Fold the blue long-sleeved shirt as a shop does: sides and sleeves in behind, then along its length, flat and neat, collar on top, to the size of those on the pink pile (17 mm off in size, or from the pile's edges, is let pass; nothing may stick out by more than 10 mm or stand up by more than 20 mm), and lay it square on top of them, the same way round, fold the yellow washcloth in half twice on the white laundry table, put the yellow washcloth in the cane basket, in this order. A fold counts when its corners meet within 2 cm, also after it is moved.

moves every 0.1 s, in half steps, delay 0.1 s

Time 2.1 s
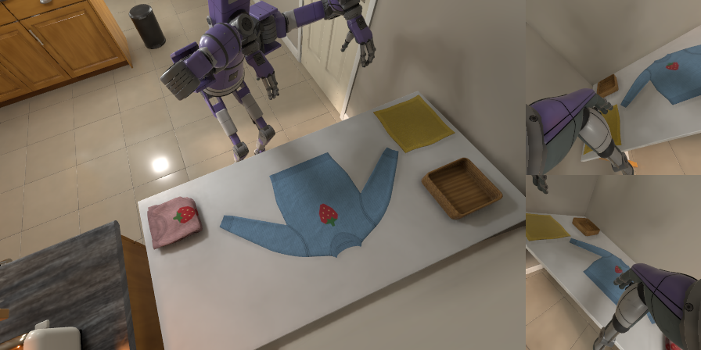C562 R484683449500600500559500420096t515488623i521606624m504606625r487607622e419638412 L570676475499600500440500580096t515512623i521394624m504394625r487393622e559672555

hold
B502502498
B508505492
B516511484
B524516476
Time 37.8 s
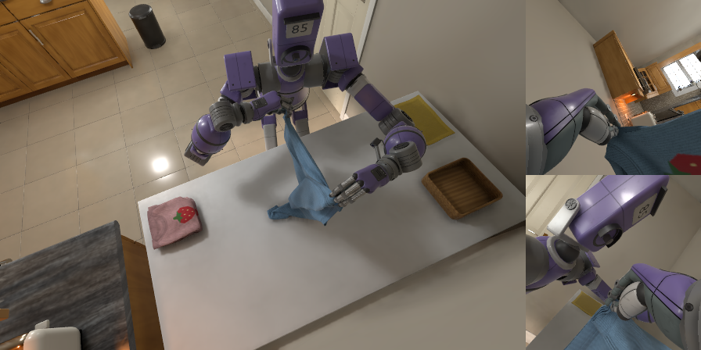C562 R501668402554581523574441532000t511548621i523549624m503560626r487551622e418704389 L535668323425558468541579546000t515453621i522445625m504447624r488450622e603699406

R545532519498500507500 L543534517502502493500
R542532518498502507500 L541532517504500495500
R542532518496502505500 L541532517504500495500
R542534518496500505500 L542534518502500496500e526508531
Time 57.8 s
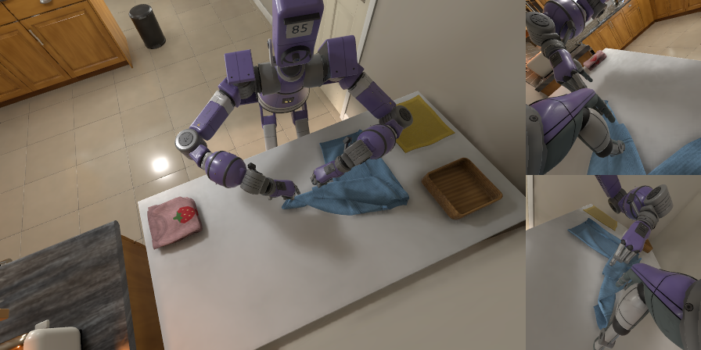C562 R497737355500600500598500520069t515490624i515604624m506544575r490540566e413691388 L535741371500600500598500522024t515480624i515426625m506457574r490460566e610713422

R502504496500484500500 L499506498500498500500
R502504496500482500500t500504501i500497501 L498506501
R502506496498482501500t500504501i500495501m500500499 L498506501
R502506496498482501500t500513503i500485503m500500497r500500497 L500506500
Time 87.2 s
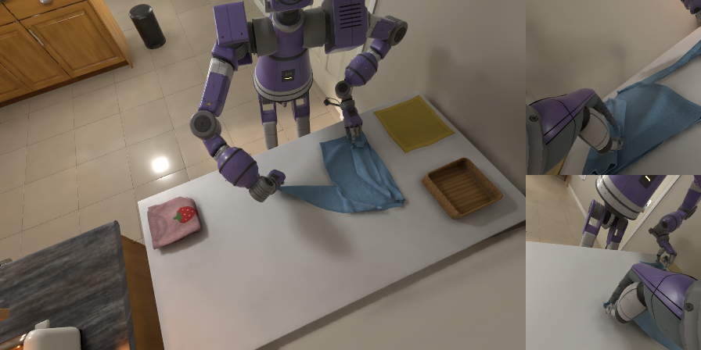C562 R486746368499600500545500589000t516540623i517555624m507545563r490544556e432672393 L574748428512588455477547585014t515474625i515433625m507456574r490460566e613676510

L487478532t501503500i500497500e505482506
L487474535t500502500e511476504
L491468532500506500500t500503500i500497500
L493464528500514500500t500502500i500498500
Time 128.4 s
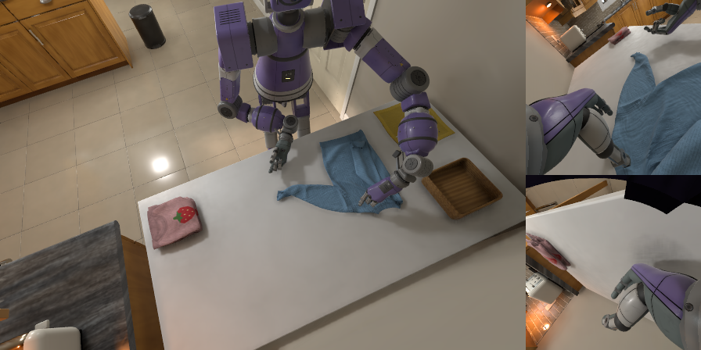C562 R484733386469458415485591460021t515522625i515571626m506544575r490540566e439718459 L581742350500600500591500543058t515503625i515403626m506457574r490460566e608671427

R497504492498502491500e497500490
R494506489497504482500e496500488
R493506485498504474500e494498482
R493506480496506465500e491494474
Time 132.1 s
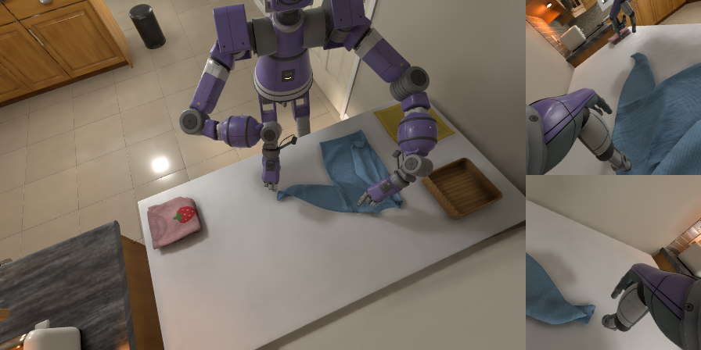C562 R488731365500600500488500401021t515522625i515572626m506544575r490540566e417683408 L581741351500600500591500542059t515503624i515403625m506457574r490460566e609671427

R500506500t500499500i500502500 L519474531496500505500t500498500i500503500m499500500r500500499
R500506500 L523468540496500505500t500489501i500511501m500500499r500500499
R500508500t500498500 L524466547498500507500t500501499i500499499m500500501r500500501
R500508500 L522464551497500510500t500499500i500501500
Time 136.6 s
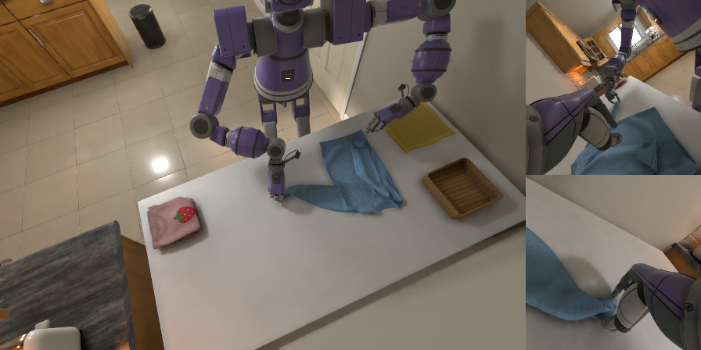C562 R492753362500600500490500401025t515519624i515574626m506544574r490540566e423691410 L590724420462591482582542539003t515466624i515440626m506456574r490460566e630638484

R500506500
R500504500
R500504500
R500504500
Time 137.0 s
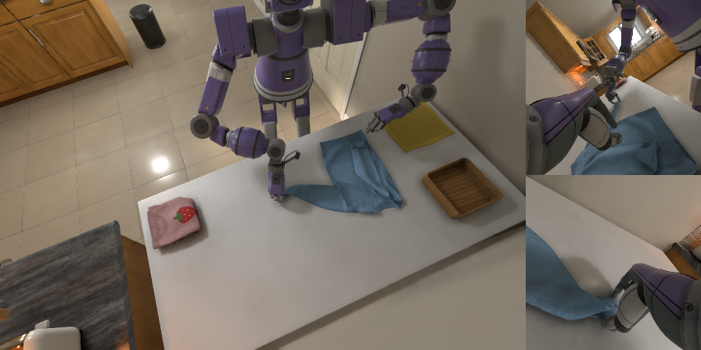C562 R492754362500600500490500401025t515519624i515574626m506544574r490540566e423691410 L590724420462591482582542539003t515466624i515440626m506456574r490460566e630638484

R500504500
Rt500505499i500496499
Rt501513498i502488498m500500498r500500498
Rt501520496i502481496m500500497r500500497
R501504502t502520495i503480495m500500497
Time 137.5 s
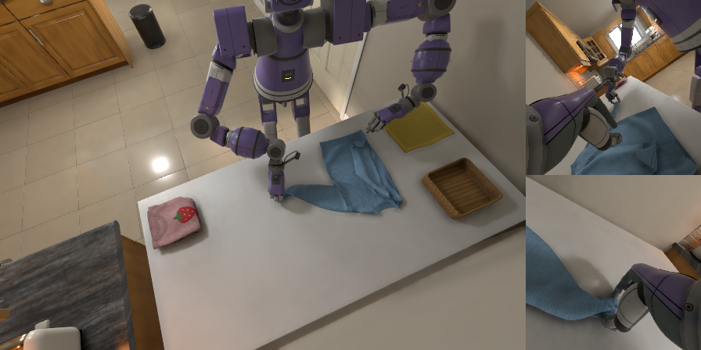C562 R492754362500600500490500401014t515527623i516568624m506544573r490540565e423691410 L590725420462591482582542539003t515466624i515440626m506456574r490460566e630638484

Rt501511497i501490497m500500497r500500497
R500502500t500501500i500499500m500500497r500500497
Rt499498502i499502502m500500497
R500504500t499496502i499504502m500500497r500500497
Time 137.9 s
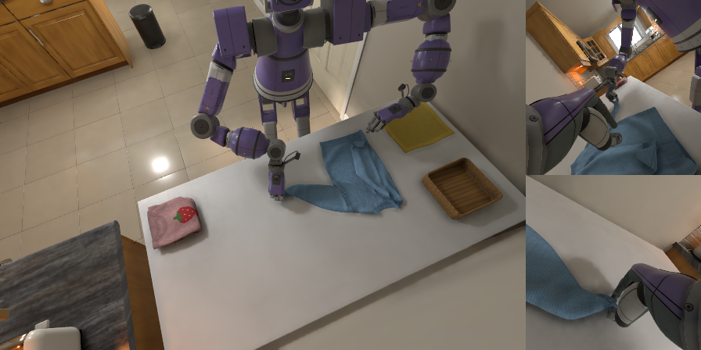C562 R492755362500600500490500401000t516538621i517557622m506544569r490540561e423691410 L590724420462591482582542539003t515466624i515440626m506456574r490460566e630638484

Rm500500497r500501498
hold
Rt500496502i499504502m500500499r500501500
Rt500493502i499507502m500500502r500500503
R498504501t499489502i498510502m500500505r500499506
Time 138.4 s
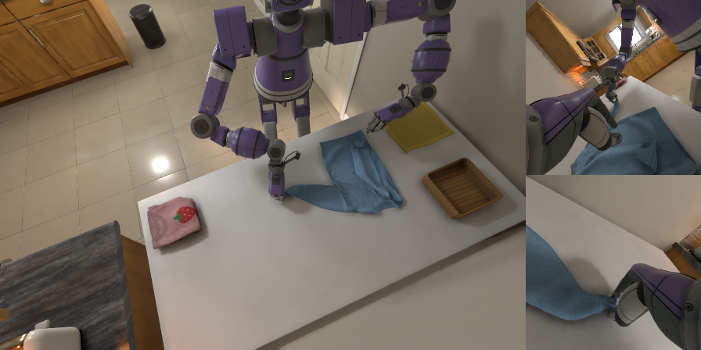C562 R492754362501600500490500401001t516535623i516559624m506544567r490541560e423691410 L590725420462591482582542539003t515466624i515440626m506456574r490460566e630638484

Rt499488502i498511502
Rt499489501i498510501r500499505
R498504501t500491501i499509501m500500502r500500502
Rt500492501i499508501m500500502
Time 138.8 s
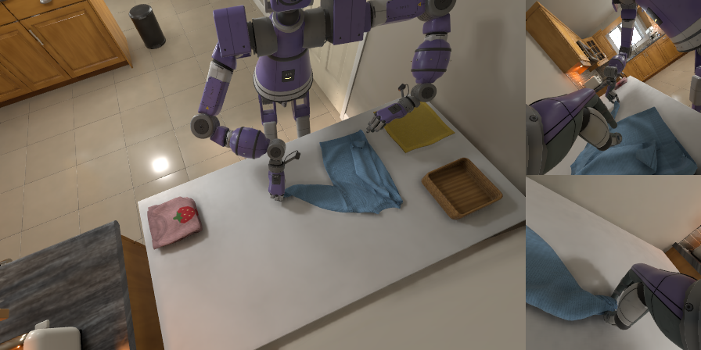C562 R492754362501600500490500401015t515526624i515567625m507544571r490540566e423691410 L590725420462591482582542539003t515466624i515440626m506456574r490460566e630638484

Ri500507501m500500502
Rt500501500i500502500m500500502
R497504500t501515497i502488498m499500500r500500499
Rt503529491i504475492m500500497r500500497
Rt504537484i506465485
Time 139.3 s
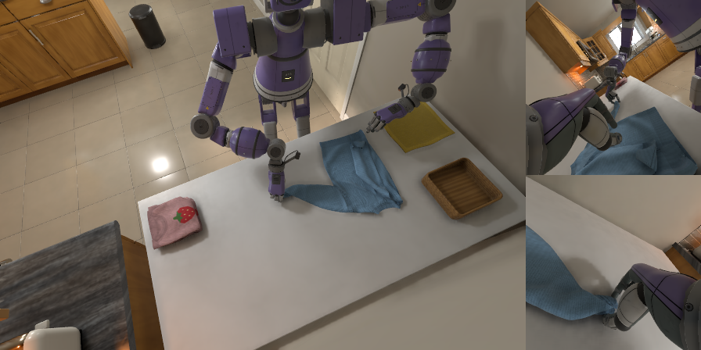C562 R492754362500600500490500401009t515530623i516565624m506544573r490540565e423691410 L590725420462591482582542539003t515466624i515440626m506456574r490460566e630638484

Rt503528487i504474487m500500497r500500497
Rt502523490i503478490m500500497r500500497
R500502500t503521491i504479491m500500497
R500506500t502518493i503482493m500500497r500500497
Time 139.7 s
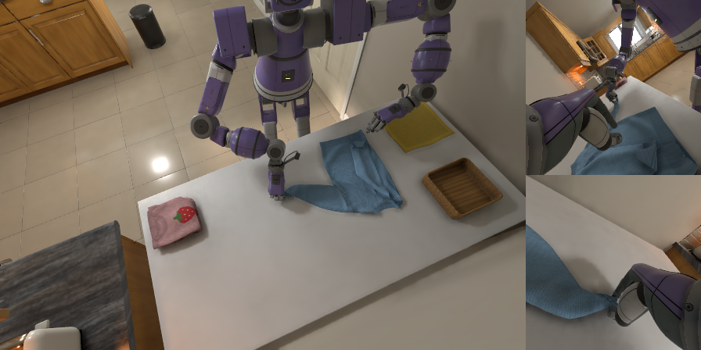C562 R492754362500600500490500401000t516540621i517557623m506544569r490540561e423691410 L590724420462591482582542539003t515466624i515440626m506456574r490460566e630638484

Rt501513495i502487495m500500497r500501497
Rt500508498i500491498m500500497
R501506502t499507498i497492497m500500497r500501498
Ri499493498m500501498r500501498
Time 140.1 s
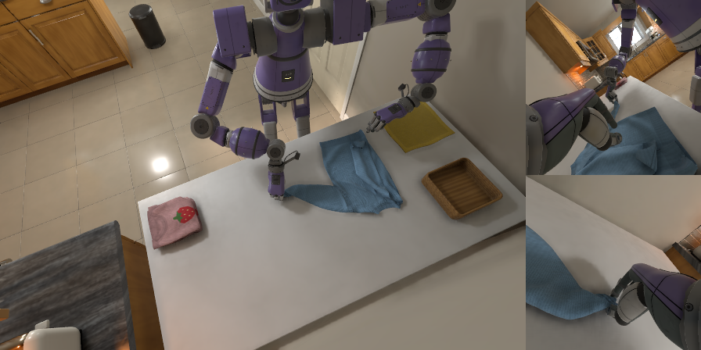C562 R493754362501600500490500400000t516539622i518556624m506544565r490541558e423692410 L590724420462591482582542539003t515466624i515440626m506456574r490460566e630638484

Rt502516494i502486494
R496504501t502518493i503484493m500501499r499501499
Rt504527487i505475487
Rt504530485i505472485
Ri506472484r500501500
R498506501i506471484
Rt505530484
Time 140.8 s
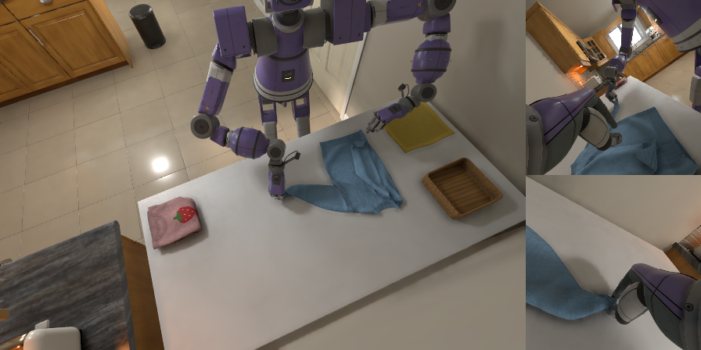C562 R493754362501600500490500401000t515540622i516556624m506545563r489543556e423692410 L590724420462591482582542539003t515466624i515440626m506456574r490460566e630638484

R498504501
Rt505531484i506470484
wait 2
Ri506469482
Rt504532483
hold
Rt505532483
hold
R496496511501494502500 L498502501
R492482529501486502500 L496504505500502500500
R490466540500478500500 L494504509
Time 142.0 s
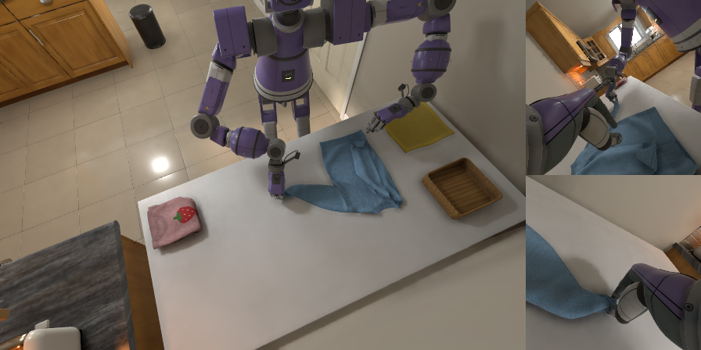C562 R492752365500600500495500400000t515540623i517556624m506545563r489543556e421691411 L590725421462591482582542538003t515466624i515440626m506456574r490460566e630638484

R491460547500474500500 L494504512
R492460546500474500500 L496504511
R494460545500474500500 L496506511
R498460537501472502500e468468501 L494506512
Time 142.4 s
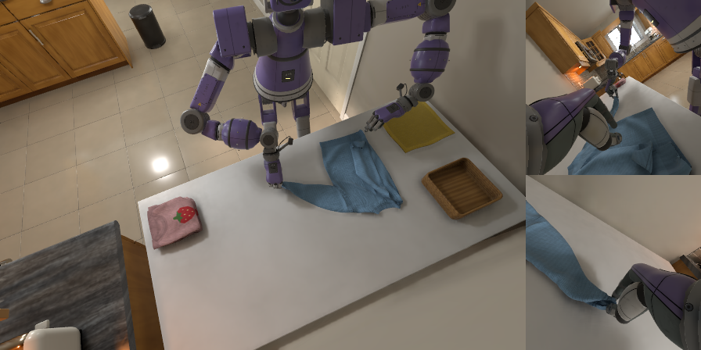C562 R490744374500600500512500401000t516540623i517556624m506545563r489543556e412685414 L589726423462591482582542538003t515466624i515440626m506456574r490460566e630637484

R502458529501470502500e475464497 L494506512
R507458520500470500500 L494506512
R511460512499470498500 L492506513
R515460506500468497500 L492506513500502500500
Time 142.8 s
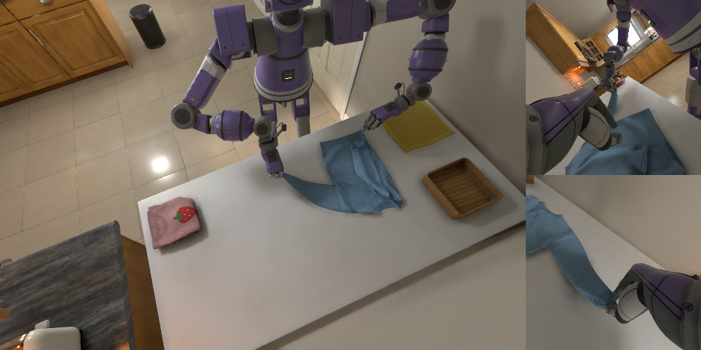C562 R491735380499600499534499406000t516541623i517556624m506545563r489543556e407679413 L587727426462591482582542538003t515466624i515440626m506456574r490460566e630637485

R516458505500468497500 L492506513
R518458507498468497500 L492508513
R518460507498466497500 L494508515
R519460508498464497500 L494506515
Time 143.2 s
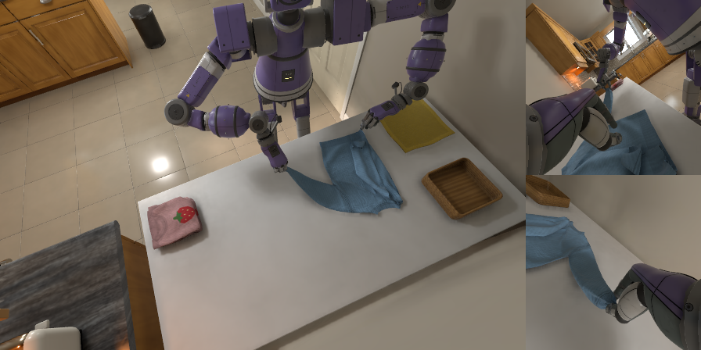C562 R495726381502600498556497417000t516541623i517556624m506545563r489543556e404672412 L586729428462591482583542537003t515466624i515440626m506456574r490460566e630636485

R520460507499466498500 L492506513
R522460506499466498500 L492506513
R523460507498464497500e499468483 L492506513501502502500
R524460509498464497500e501468482 L492508516
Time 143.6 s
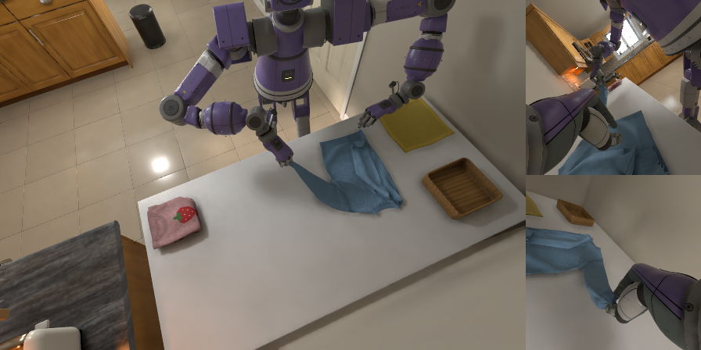C562 R499717383504600497576495435000t517541623i517556624m507545563r489543556e404666409 L584730432462591482583542537003t515466624i515440626m506456574r490460566e630636485

R526462511499464498500e507472482 L492508516
R529462508498464497500e511474482 L494506515
R530462510499464496500 L492508513
R531462511499466496500 L491508514
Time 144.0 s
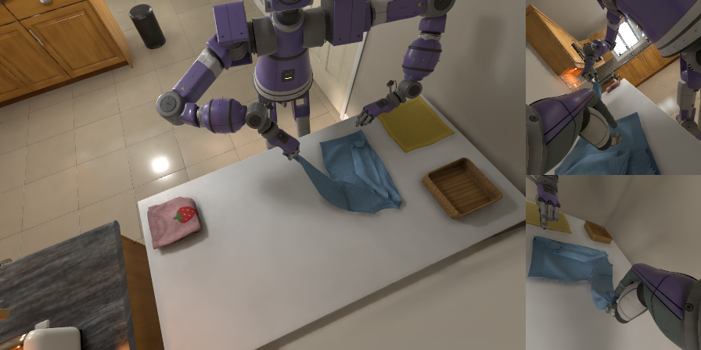C562 R505709385507600496591492459000t517541623i517556624m507545563r489543556e406660405 L582731435461591483583542537003t515466624i515440626m506456574r490460566e630636485

R534460512497468490500 L491506514500502500500
R538460511499470486500 L494506515
R541460511501470482500 L494506515
R548460514500472480500 L492506513
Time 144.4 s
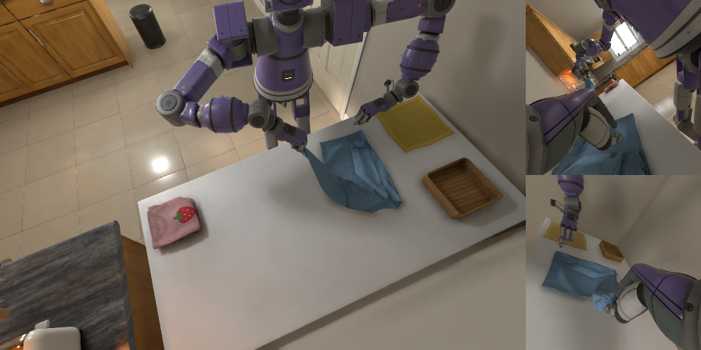C562 R514700388516599498597484482000t517541623i517556624m506545563r489543556e409658401 L581733438461591483583542536003t515466624i515440626m506456574r490460566e630636486

R551462514500474480500 L492506513
R557464515500472480500 L492506513
R559466515498472481500 L492508513
R561470517499474483500 L492508513500502500500
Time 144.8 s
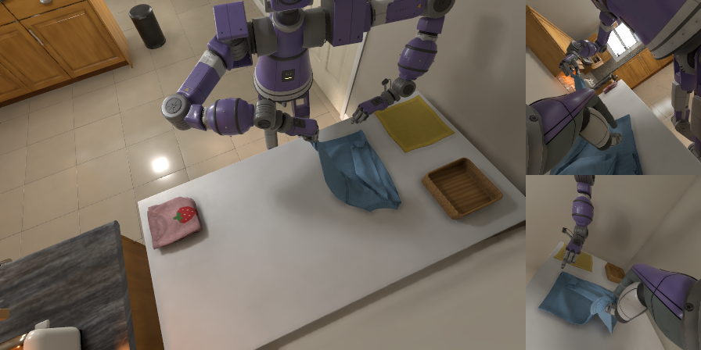C562 R526692391530595502595470502000t518541623i517557624m507545563r489543556e416659396 L579734441461591483583542536003t515466624i515440626m506456574r490460566e630637486

R561474517499474483500 L494506512
R561480517499478483500e550516477 L494504512
R561486517501484484500e553516480 L494504512
R563488517503486488500e557518482 L494506512
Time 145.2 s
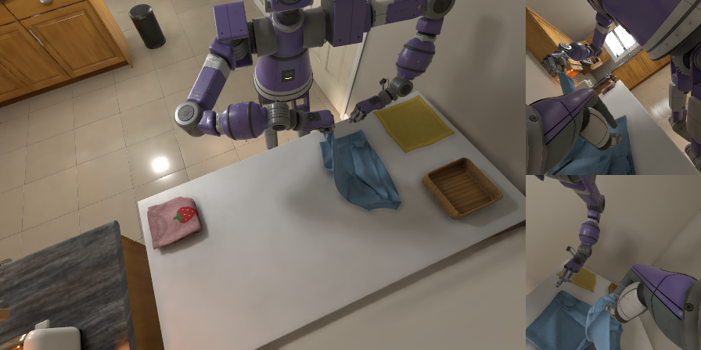C562 R540686395541591508589459519000t518541623i516557624m506545563r489543556e428662391 L578736444461591484583542535003t515466624i515440626m506456574r490460566e630637486

R569490518503488488500e561516484 L496506511
R570494519503492490500 L496506511
R570496519503492490500 L496504511
R552496516501494492500 L496502508
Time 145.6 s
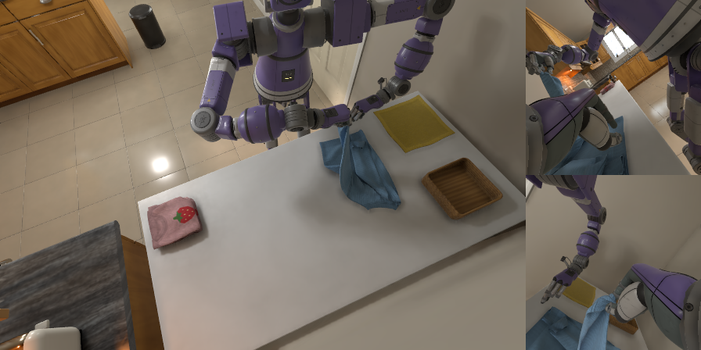C562 R557684400547587515583450526000t518541623i516557624m506545563r489543556e442666388 L576737446461591484583542535003t515466624i515440626m506456574r490460566e630638486

R523498507
hold
hold
hold
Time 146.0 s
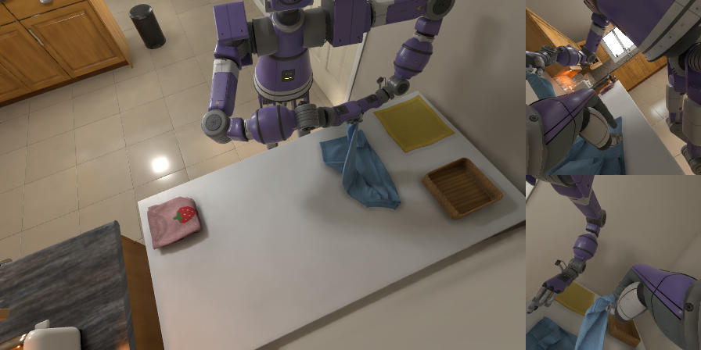C562 R560684401549586515582449527000t518541623i516557624m506545563r489543556e445667388 L576737447461591484583542535003t515466624i515440626m506456574r490460566e630637486

L500502500
hold
hold
hold
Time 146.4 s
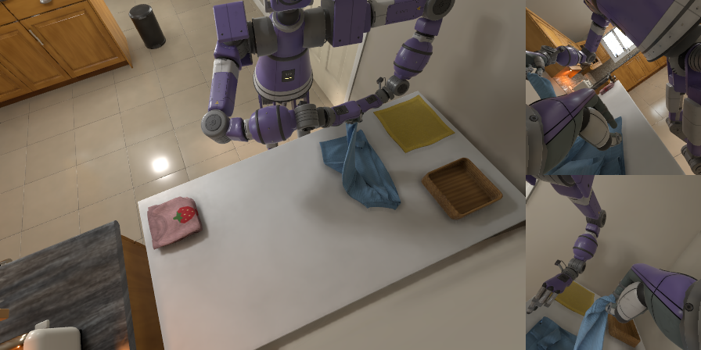C562 R560684401549586515582449527000t518541623i516557624m506545563r489543556e445667388 L576737447461591484583542535003t515466624i515440626m506456574r490460566e630638486

hold
hold
hold
hold
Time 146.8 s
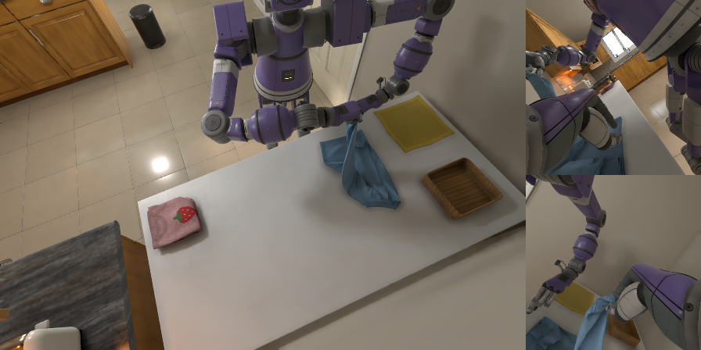C562 R560684401549586515582449527000t518541623i516557624m506545563r489543556e445667388 L576737447461591484583542535003t515466624i515440626m506456574r490460566e630638486

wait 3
L517496492500500497500t500501500
L533492485i500499500
L540492480502500496500
L543492477504500495500t500501500i500498500e498498507
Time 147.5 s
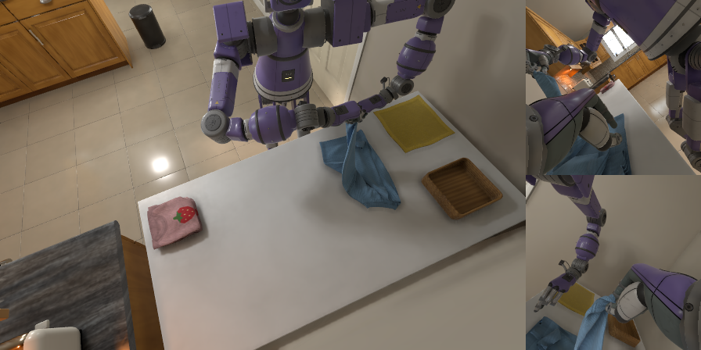C562 R560684401549586515582449527000t518541623i516557624m507545563r489543556e445667388 L583736443463592485585540536004t515467624i516439625m506456574r490460566e630636486

L543492474504500495500
R500500500 L547492469502500493500t500502500i500498500
L547490466502500493500
L546492465502500493500t500502500i499498500
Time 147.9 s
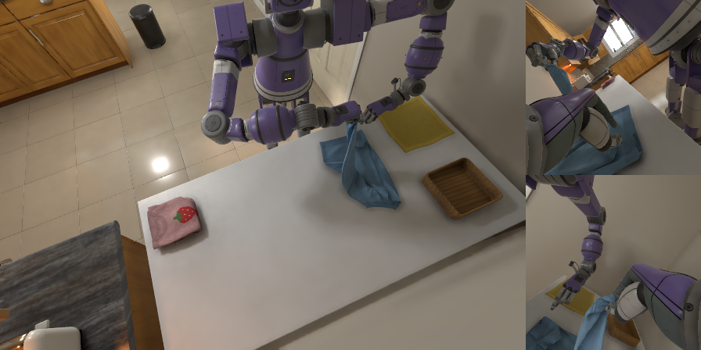C562 R560684401549586515582449527000t518541623i516557624m506545563r489543556e445667387 L592734438467593487586536536006t515468624i516437625m506456574r490460566e630636486

L543492460502500493500
L542492456502500493500t500502500i499498500
L539494453503500490500i500498500
L532496450503500490500t500502500i500498500
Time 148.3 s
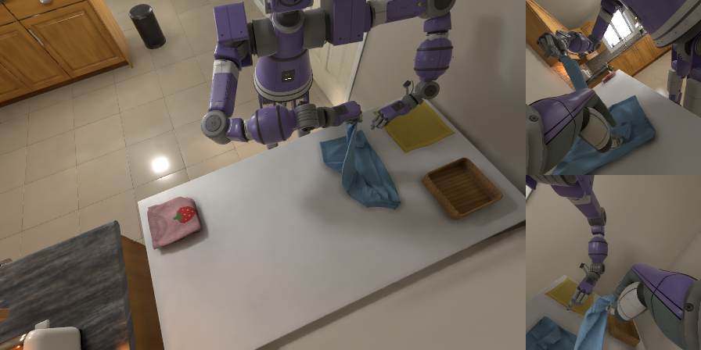C562 R560684401549586515582449527000t518541623i516557624m507545563r489543556e445667387 L603732427473596489588529537009t515470624i515435625m506456574r490460566e630638484

L529498445503502490500
L526498438503504490500i500498500
L519500433502508493500
L513502425501510492500t500501500
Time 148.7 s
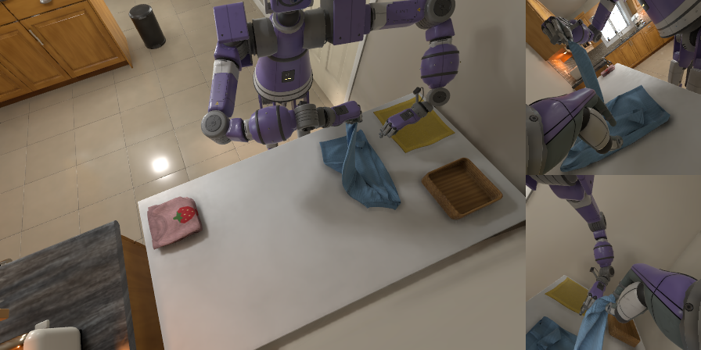C562 R560684401549586515582449527000t518541623i516557624m507545563r489543556e445667387 L607732415478597492591524534011t515471624i515434625m506456574r490460566e631645479

L507502420501512492500
L501502416501512492500
L495504414503512490500
L490504417503512490500t500501500i499499500
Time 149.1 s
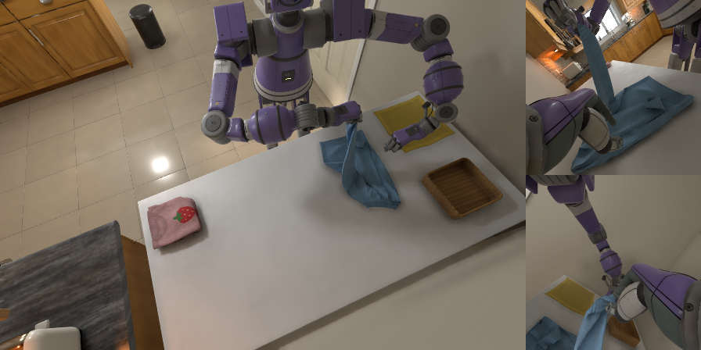C562 R560684401549586515582449527000t518541623i516557624m506545563r489543556e445667387 L608733397483598495595517526012t515472624i515434625m506456574r490460566e629659467

L487504420501512492500e476536423
L483504428501512492500i500498500
L478504434501512492500t500501500
L473510445501512492500
